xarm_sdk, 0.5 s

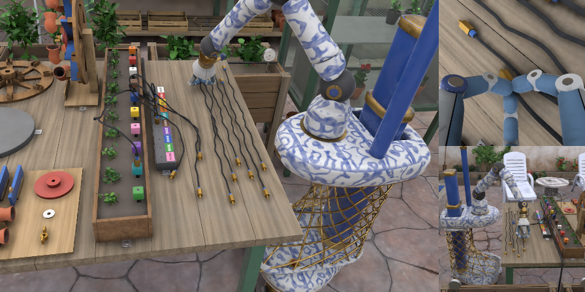R 415 -402 27, 0 -52 -86, 0 86 -52, 4, tips 0 -7 130, 9 3 132, -12 5 132. Base. Camera 703 930 805, -22 -74 -63, -97 22 9
arm.set_servo_cartesian([415.5, -402.5, 27.4, -148.9, 0.0, -179.6])
arm.set_gripper_position(23)
arm.move_thumb(0.0, -7.4, 129.7)
arm.move_index(8.8, 3.5, 132.1)
arm.move_middle(-11.9, 5.0, 131.9)
base.move(0.0, 0.0, 0.0)

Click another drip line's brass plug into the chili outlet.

arm.set_servo_cartesian([415.8, -397.1, 13.1, -144.3, -0.1, -180.1])
arm.set_gripper_position(0)
arm.move_thumb(0.0, -4.1, 129.4)
arm.move_index(-0.5, -0.3, 126.7)
arm.move_middle(-3.6, 2.2, 126.9)
base.move(0.1, 0.0, 0.0)
